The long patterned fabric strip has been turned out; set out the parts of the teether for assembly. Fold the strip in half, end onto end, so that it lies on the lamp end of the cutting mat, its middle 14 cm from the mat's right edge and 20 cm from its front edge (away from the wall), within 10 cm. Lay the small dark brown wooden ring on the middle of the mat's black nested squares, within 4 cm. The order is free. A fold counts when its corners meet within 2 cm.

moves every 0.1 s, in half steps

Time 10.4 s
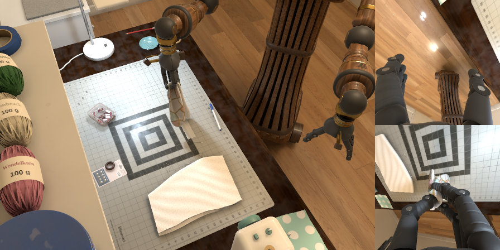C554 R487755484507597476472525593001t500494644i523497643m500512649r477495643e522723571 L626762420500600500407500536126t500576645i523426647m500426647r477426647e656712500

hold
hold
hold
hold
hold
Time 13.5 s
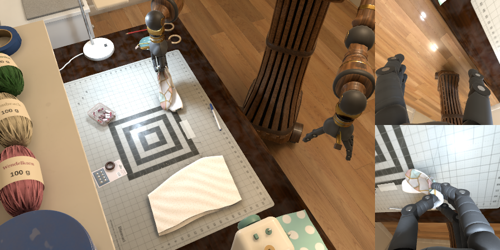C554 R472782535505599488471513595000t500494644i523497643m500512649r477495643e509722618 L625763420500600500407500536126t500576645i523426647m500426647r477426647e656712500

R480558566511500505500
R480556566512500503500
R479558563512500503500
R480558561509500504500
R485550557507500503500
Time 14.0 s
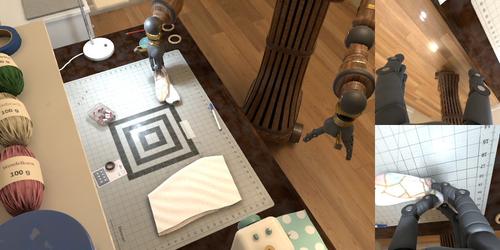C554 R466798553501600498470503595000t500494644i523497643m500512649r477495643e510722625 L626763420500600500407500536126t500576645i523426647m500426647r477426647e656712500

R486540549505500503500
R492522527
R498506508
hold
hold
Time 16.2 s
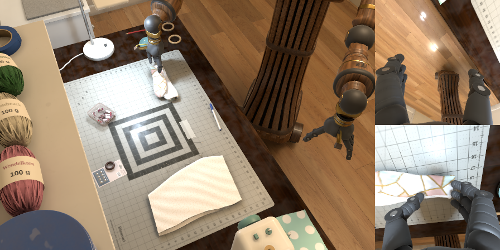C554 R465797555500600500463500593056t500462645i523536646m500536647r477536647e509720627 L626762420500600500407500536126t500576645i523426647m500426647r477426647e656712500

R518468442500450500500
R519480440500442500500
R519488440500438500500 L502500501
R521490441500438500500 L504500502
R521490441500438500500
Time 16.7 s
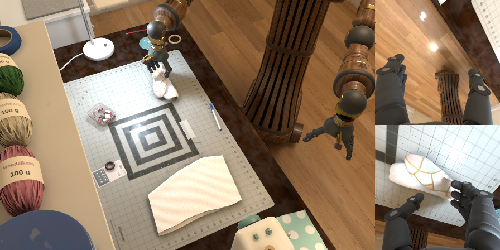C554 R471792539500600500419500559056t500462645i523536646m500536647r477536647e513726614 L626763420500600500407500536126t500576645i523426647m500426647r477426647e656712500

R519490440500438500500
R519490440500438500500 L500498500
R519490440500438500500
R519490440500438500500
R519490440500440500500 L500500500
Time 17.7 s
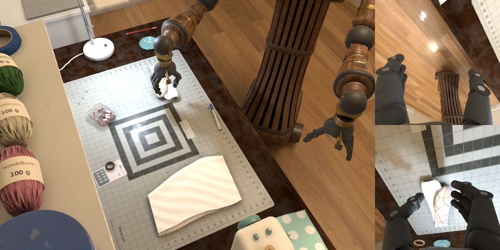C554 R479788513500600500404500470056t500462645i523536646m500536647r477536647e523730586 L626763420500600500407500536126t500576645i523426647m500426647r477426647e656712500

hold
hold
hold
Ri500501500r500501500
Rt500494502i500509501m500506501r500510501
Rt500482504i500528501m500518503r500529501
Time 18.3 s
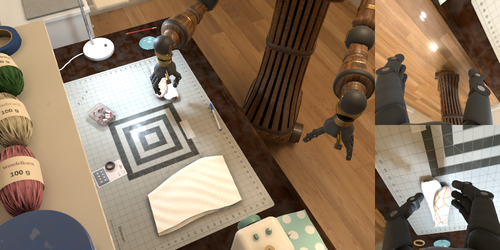C554 R479788513500600500404500471060t500460646i523540647m500538647r477540648e523730586 L626763420500600500407500536126t500576645i523426647m500426647r477426647e656712500

Rt500473503i500554491m500526502r500554490
Rt500470500i500550488m500532499r500549487
Rt500478498i500535486m500523497r500534486
Ri500516490m500514497r500518490
Rt500490497i500512491r500509494
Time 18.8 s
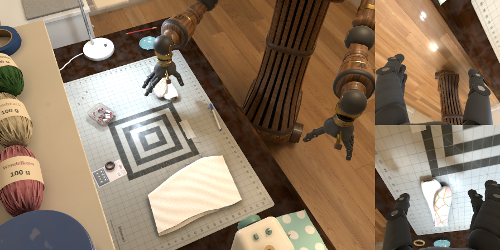C554 R479788513500600500404500471126t500429647i523595635m500573647r477597634e523730586 L626763420500600500407500536126t500576645i523426647m500426647r477426647e656712500

Rt500494498r500507494
R499500502t500501499m500496500r500505496
R492508507501508494500t500511499m500488500
R482516514501514487500
R476520518501518483500t500510499m500489500
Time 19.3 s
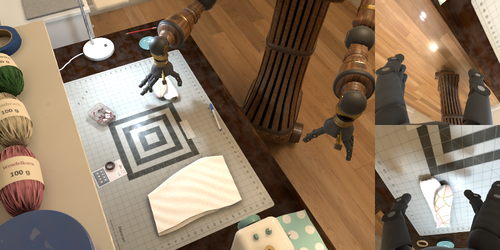C554 R476791515506600501403506478110t500435645i523603629m500562647r477603629e521729586 L625763420500600500407500536126t500576645i523426647m500426647r477426647e656712500

R474522523502522481500t500508499m500489499
R472522522502522481500t500507500m500489500
R475524519504520482500t500506500m500489500
R483526512501516487500t500506500m500488500
R490528507501510494500t500507500m500488500
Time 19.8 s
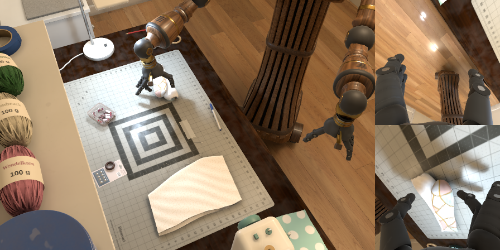C554 R470798520522598501403522496085t500444645i523603629m500546647r477603629e514722581 L626763420500600500407500536126t500576645i523426647m500426647r477426647e656712500

R496528505t500508500m500490500
R499526502t500509500m500495500
R500526500500500500500t500509500m500497500
R499524502t500509500
R499514502t500501500
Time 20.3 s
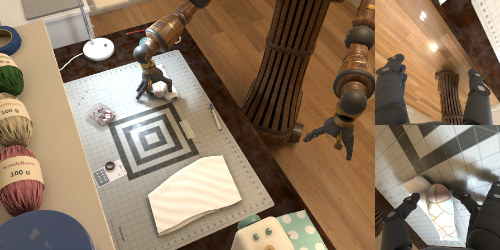C554 R470805520523597501403523497067t500455645i523603629m500539647r477603629e514719576 L626763420500600500407500536126t500576645i523426647m500426647r477426647e656712500

Rt500503500i500499501m500489499r500499501
Rt500500499i500499500m500499500r500499500
Rt500504499m500501500
Ri500501499
Rt500504500i500502498
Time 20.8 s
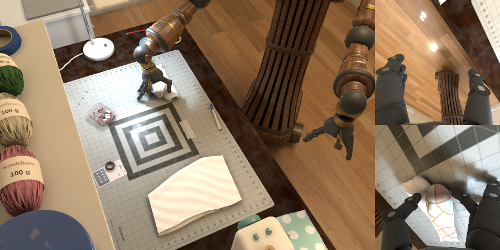C554 R470805520523597501403523497063t500457645i523599632m500538647r477598633e514719576 L626763420500600500407500536126t500576645i523426647m500426647r477426647e656712500

Ri500502498r500502498
Rt500505500i500503497m500495500r500504496
Rt500505500r500505496
Rt500505500
Rt500505500m500495500
Rt500505500m500495500
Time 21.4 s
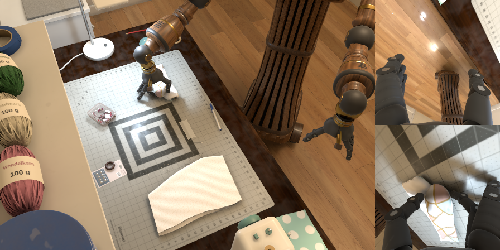C554 R470805520523597501403523497052t500463645i523599633m500533647r477601631e514719576 L626763420500600500407500536126t500576645i523426647m500426647r477426647e656712500

Rt500505500m500495500
Rt500505500m500495500
Rt500505500m500495500
Rt500505500m500495500
Rt500505500m500495500
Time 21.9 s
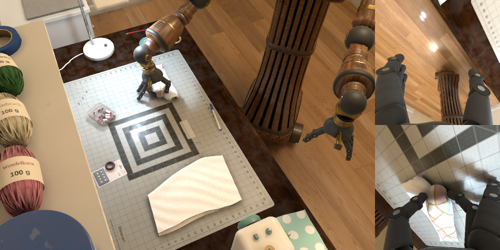C554 R470805520523597501403523497039t500469645i523599633m500526647r477602630e514719576 L625763420500600500407500536126t500576645i523426647m500426647r477426647e656712500

Rt500505500m500495500 L499498502
Rt500505500m500495500
Rt500505500m500495500 L500498500
Rt500505500m500495500 L498500499
Rt500505500m500495500
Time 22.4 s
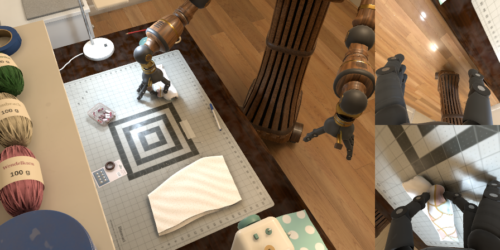C554 R470805520523597501403523497026t500476645i523599633m500520647r477602630e514719576 L626762420500600500407500536126t500576645i523426647m500426647r477426647e656712500

Rt500505500m500495500
Rt500505500m500494500
Rt500505500m500494500 L502498501
Rt500505500m500494500
Rt500505500m500494500
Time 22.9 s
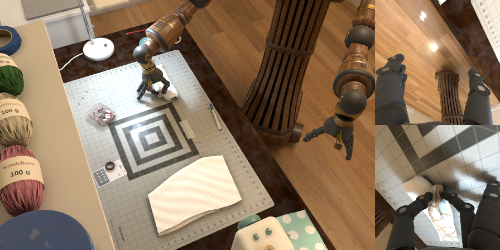C554 R470805520523597501403523497012t500482645i523599633m500512647r477602630e514719576 L625762420500600500407500536126t500576645i523426647m500426647r477426647e656712500

Rt500505500m500494500 L502500501
Rt500505500m500494500
Rt500505500m500494499
Rt500505500m500493499
Rt500505500m500494499
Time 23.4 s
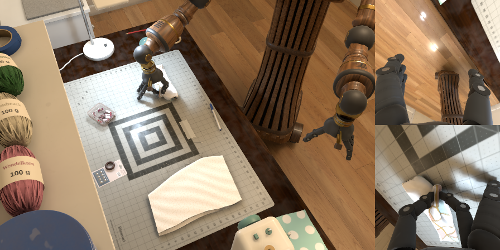C554 R470805520523597501403523497000t500488646i523599633m500506648r477602630e514719576 L626763420500600500407500536126t500576645i523426647m500426647r477426647e656712500

Rt500506499
Rt500505499m500497499
Rt500507497i500503497m500489495
Rt500512495i500499500m500481491r500497502
Rt500515493i500496503m500476487r500494505
Ri500495504r500492507
Ri500496503r500494505
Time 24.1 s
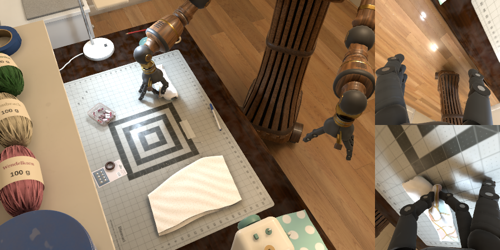C554 R470805520523597501403523497000t500489646i523592638m500506648r477594637e514719576 L626763420500600500407500536126t500576645i523426647m500426647r477426647e656712500

Ri500497502r500495503
hold
Rr500498502
Ri500501500
hold
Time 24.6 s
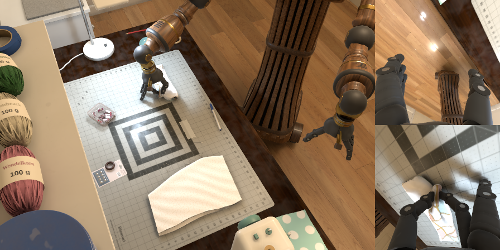C554 R470805520522597501403522497000t500489646i523588641m500506648r477588640e514719576 L626763420500600500407500536126t500576645i523426647m500426647r477426647e656712500

hold
R506480501i500499500r500498501
R513462500499498502500i500497502r500497502
R523462498498486508500i500496502r500497502
R536472499496474514500i500496502r500497502
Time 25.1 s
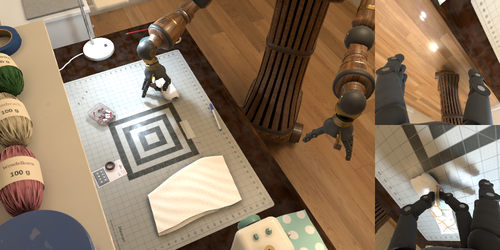C554 R473799520518598501402518489000t500489646i523586642m500506648r477586642e516724583 L625763420500600500407500536126t500576645i523426647m500426647r477426647e656712500

R544484496495466520500i500498501r500499500
R545494494494464522500i500497501
R539498492496468518500i500497502
R529498494498474514500r500497501
R516498499498484508500i500497501r500495502
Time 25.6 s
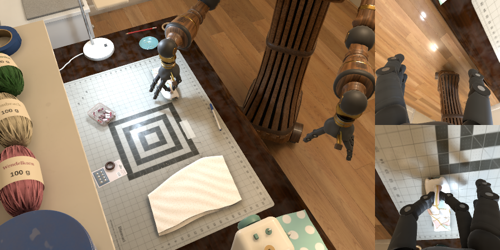C554 R483797518501600500408501462000t500489646i523582644m500506648r477584642e525733592 L626763420500600500407500536126t500576645i523426647m500426647r477426647e656712500

Ri500499500
Rr500495502
Ri500498501 L497500501
hold
hold
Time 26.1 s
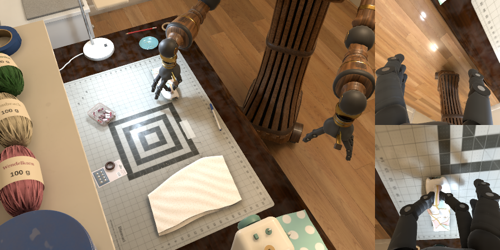C554 R483797518500600500408500461000t500489646i523579645m500506648r477578645e526734593 L625763420500600500407500536126t500576645i523426647m500426647r477426647e656712500

R502510501
R502520501
R502524501 L500498500
R502522501
R502514501
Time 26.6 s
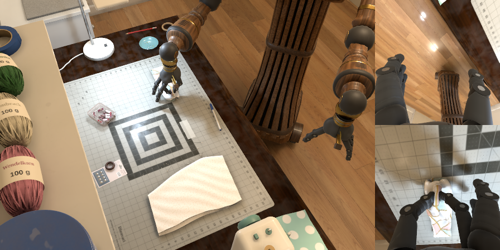C554 R483803519501600500408501461000t500489646i523578645m500506648r477578645e527734592 L625763420500600500407500536126t500576645i523426647m500426647r477426647e656712500

R502504501499498502500
hold
hold
R499500502
Rt500505496i500506497m500489493r500506497
Rt500488499i500514492m500511498r500516491
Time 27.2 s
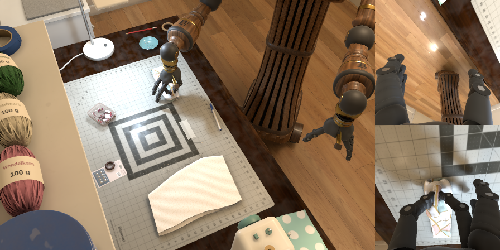C554 R483803519500600500408500460000t500489645i523580644m500506648r477580644e527734592 L625763420500600500407500536126t500576645i523426647m500426647r477426647e656712500

Rt500476499i500522486m500527499r500520488
Rt500475500m500531499r500517489
Rt500480500i500512491m500524500r500512491
Rt500490500i500506495m500511500
Rm500503500
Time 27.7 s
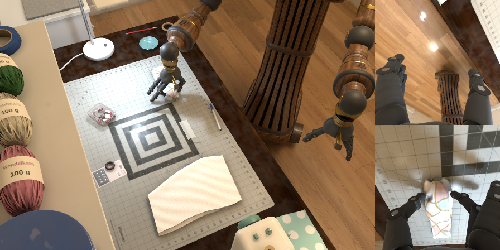C554 R483803519500600500408500460054t500464645i523601630m500535646r477601630e527734592 L625763420500600500407500536126t500576645i523426647m500426647r477426647e656712500

R500496500
R502478501 L501498503
R504456495
R509444476
R516442457
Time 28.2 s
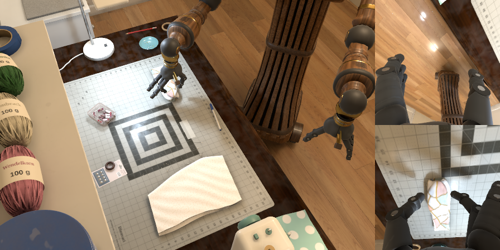C554 R485793515500600499408499460054t500464645i523603629m500535646r477602629e526734592 L625762420500600500407500536126t500576645i523426647m500426647r477426647e656712500

R518452451
R518468462
R509482480
R504494495
R502500501
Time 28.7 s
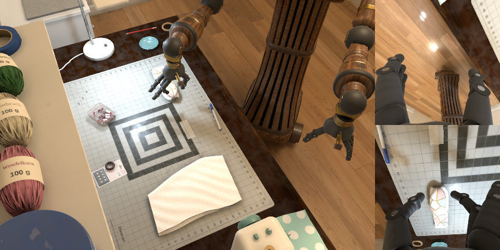C554 R488787508500600500408500460054t500464645i523603629m500535646r477602629e528733584 L625763420500600500407500536126t500576645i523426647m500426647r477426647e656712500

hold
hold
R500498500t500494502i500496503m500506502r500497503
Rt500484503i500487509m500517503r500488509
Rt500468501i500482512m500531501r500479514
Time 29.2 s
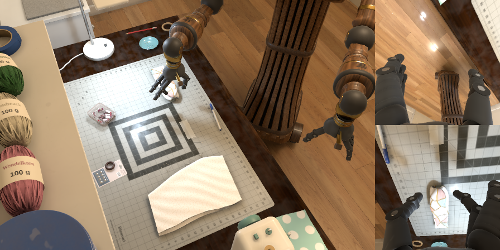C554 R488787508500600500408500460071t500456647i523595635m500545649r477596634e528733584 L626763420500600500407500536126t500576645i523426647m500426647r477426647e656712500

Rt500468499i500476513m500531498r500479513
Rt500474497i500482510m500521498r500481510
Rm500513498
Rt500492498m500506499
hold
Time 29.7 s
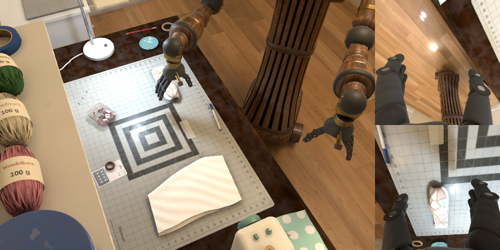C554 R488787508500600500408500460126t500426646i523575647m500574647r477574647e528733584 L626763420500600500407500536126t500576645i523426647m500426647r477426647e656712500

R499498497r500499500 L501498503
R491492476494504499500 L507498510
R481482447485506500500 L512500517
R469466415475510502500 L517502521
R461454394467514500500 L517500521
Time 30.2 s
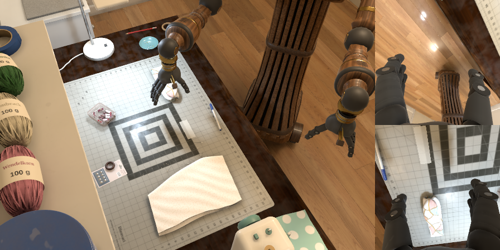C554 R483782494499599486406495466126t500424645i523574647m500574647r477574647e526729578 L628763424500600500407500536126t500576645i523426647m500426647r477426647e658716503

R458444388464516501500 L517500521
R458438390464516501500 L516500523
R459432395462516500500 L514498522
R458426396462518500500 L517498521
R458418401463518498500 L517500521
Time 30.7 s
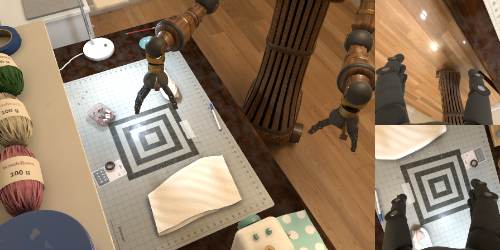C554 R470764464495589455402487485126t500424645i523574647m500574647r477574647e521717563 L632763429500600500407500536126t500576645i523426647m500426647r477426647e661722508

R460412406463518498500 L514500522
R459406413463518498500 L509498513
R460404415463518498500
R460400420463518498500 L503500499
R460396424464520497500
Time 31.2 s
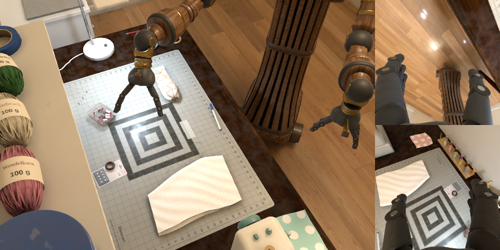C554 R459738440487569429401488506126t500424645i523574647m500574647r477574647e518701551 L634763431500600500407500536126t500576645i523426647m500426647r477426647e663725510

R459388432464520497500
R461384442464520497500
R458382452465522495500 L497498501
R459380456465522495500
R460378462465522495500
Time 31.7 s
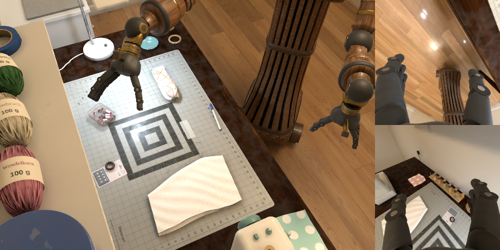C554 R447705424474544414404499528126t500424645i523574647m500574647r477574647e515682543 L634762431500600500407500536126t500576645i523426647m500426647r477426647e663725510

R464382468466520493500
R470400479471516495500
R478428490481514498500
R489464495490508498500
hold
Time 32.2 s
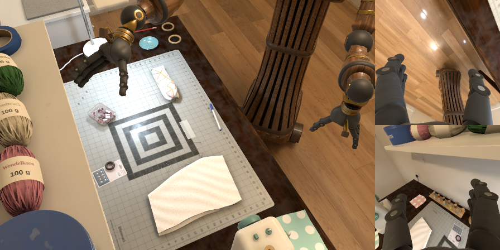C554 R441685420465528411408509538126t500424645i523574647m500574647r477574647e515665539 L634762431500600500407500536126t500576645i523426647m500426647r477426647e663725510

R500500500
hold
L502500501
R501502503 L502502501
R501508503e500518500 L502508501e500510500
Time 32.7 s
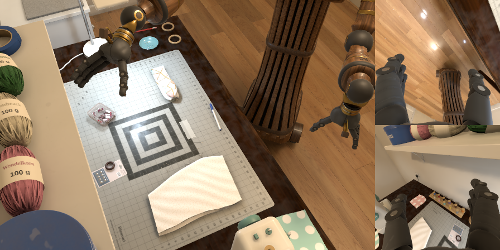C554 R441686420466528411408509538126t500424645i523574647m500574647r477574647e515665539 L634763431500600500407500536126t500576645i523426647m500426647r477426647e663725510

R500516500e500522500 L499516502e500518500
R500522500e500524500 L499522502e500524500
R500526500e500528500 L500526500e500528500
R500532500e500534500 L500532500e500536500
R500538500e500540500 L502538501e500542500
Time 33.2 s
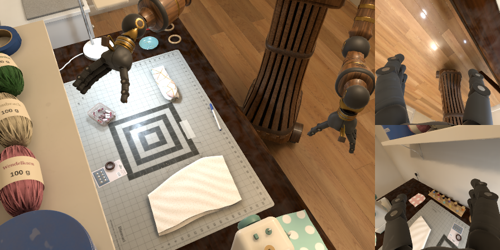C554 R441694420465528411408509538126t500424645i523574647m500574647r477574647e515673539 L634771432500600500407500536126t500576645i523426647m500426647r477426647e663732510

R500544500e500544500 L500544500e500544500
R500550500e500544500 L500550500e500544500
R500554500e500546500 L500554500e501544503
R500546500e500544500 L500548500e501544503
R500542500e500544500 L502542501e500544500
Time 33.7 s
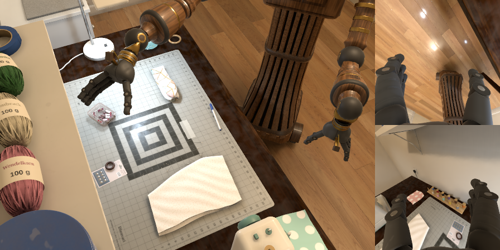C554 R441707420465528411408509538126t500424645i523574647m500574647r477574647e515685539 L634785431500600500407500536126t500576645i523426647m500426647r477426647e663744510

R500542500e500544500 L502542501e500544500
R500546500e500546500 L499546502e499544502
R500546500e500544500 L499544502e499544502
R500544500e500544500 L500542500e500542500
R500538500e500542500 L502540501e500542500
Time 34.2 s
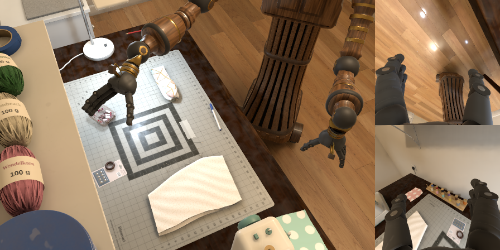C554 R441720420465528411408509538126t500424645i523574647m500574647r477574647e515697539 L634797431500600500407500536126t500576645i523426647m500426647r477426647e663757510

R501536503e500542500 L501540503e500542500
R501540503e500542500 L501542503e500542500
R497542501e500542500 L498542499e498540499
R496544500e500540500 L496542498e498540499
R497540501e500540500 L498540499e498540499
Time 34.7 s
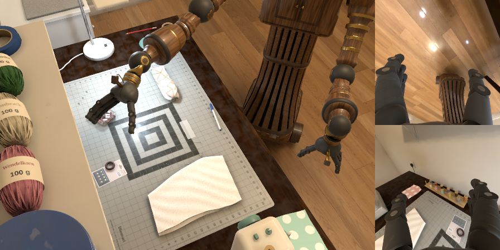C554 R441732420465528411408509539126t500424645i523574647m500574647r477574647e515709539 L634809431500600500407500536126t500576645i523426647m500426647r477426647e663768510

R500538500e500542500 L500538500e500540500
R502540501e500544500 L502540501e500542500
R503540499e500546500 L502540501e502542501
R503542499e500544500 L502542501e502542501
R501542498e500540500 L502540501e502542501
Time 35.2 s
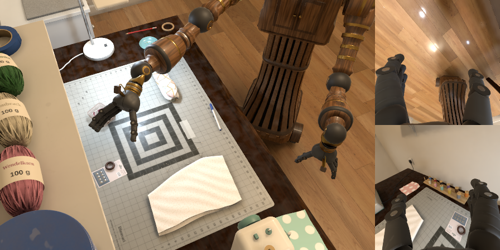C554 R441743420465528411408509538126t500424645i523574647m500574647r477574647e515721539 L634821431500600500407500536126t500576645i523426647m500426647r477426647e663780510

R500542500e500542500 L502542501e502544501
R500542500e500544500 L502542501e500544500
R500542500e500546500 L500544500e500544500
R500542500e500546500 L500544500e500544500
R500542500e500544500 L499542502e500544500
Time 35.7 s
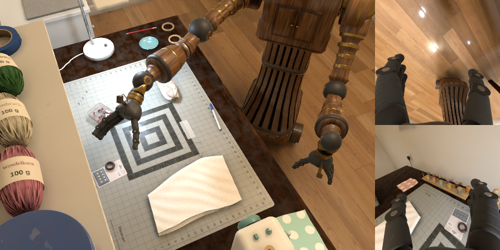C554 R441755420465528411408509538126t500424645i523574647m500574647r477574647e515733539 L634833431500600500407500536126t500576645i523426647m500426647r477426647e663792510

R500544500e500544500 L499542502e499544502
R500542500e500544500 L500542500e500542500
R500542500e500544500 L500544500e500542500
R500542500e500544500 L500542500e500542500
R500542500e500544500 L502542501e500542500
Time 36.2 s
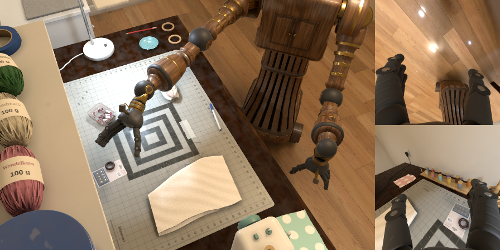C554 R441768420465528411408509538126t500424645i523574647m500574647r477574647e515745539 L634845431500600500407500536126t500576645i523426647m500426647r477426647e663805510

R500540500e500542500 L502540501e500542500
R500540500e500542500 L500540500e500542500
R500542500e500544500 L499544502e500542500
R500542500e500544500 L499542502e499542502
R500538500e500542500 L500538500e500542500
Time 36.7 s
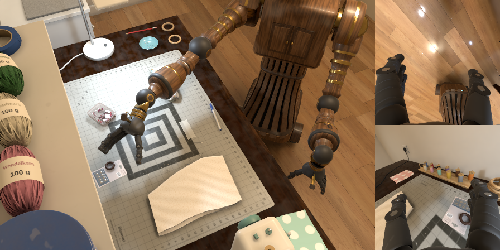C554 R441779420465528411408509538126t500424645i523574647m500574647r477574647e515757539 L634856432500600500407500536126t500576645i523426647m500426647r477426647e663816510

R500532500e500542500 L500532500e499540497
R500524500e500536500 L500526500e501534498
R499518502e500524500 L500518500e500524500
R499510502e500514500 L502512501e500514500
R501506503
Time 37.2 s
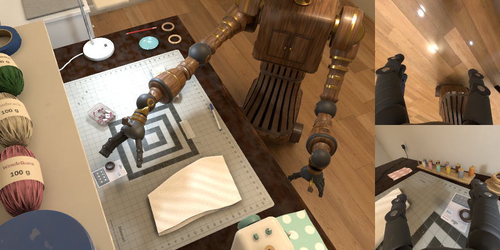C554 R441785420465528411408509538126t500424645i523574647m500574647r477574647e515765539 L634862432500600500407500536126t500576645i523426647m500426647r477426647e663824510

R501500503
L500500500
Re503480499 L500502500
R504500497e501496498 Le500500500
hold
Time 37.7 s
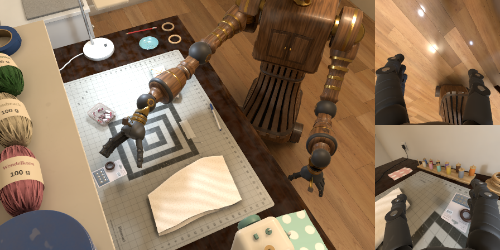C554 R442785420466528411408509538126t500424645i523574647m500574647r477574647e515764539 L634862432500600500407500536126t500576645i523426647m500426647r477426647e663825510

hold
Re500494500 L500502500
R497504501e500498500 L500506500e500506500
R496516503e499534502 L499520502e498524499
R499538502e499554502 L499536502e500540500
